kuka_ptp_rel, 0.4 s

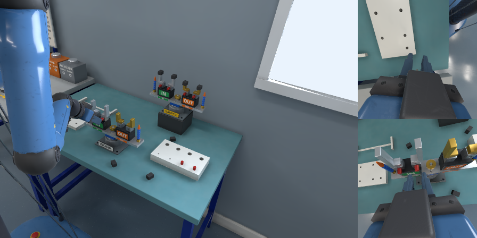R joints -41 -28 118 -31 -58 48, 373 -92 149, 69 2 -72, 2 -100 0, 23. L joints 25 3 92 15 -108 -129, 400 304 103, -10 -32 -94, -96 29 0, 25. Torso joints 837. Base. Camera -278 -787 779, 76 34 -55, 46 -88 10

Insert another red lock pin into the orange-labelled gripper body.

R: PTP_REL {A1 8.26, A2 0.83, A3 8.89, A4 12.40, A5 -13.01, A6 -19.87}
L: PTP_REL {A1 0.04, A2 0.13, A3 -0.23, A4 0.00, A5 0.05, A6 -0.06}
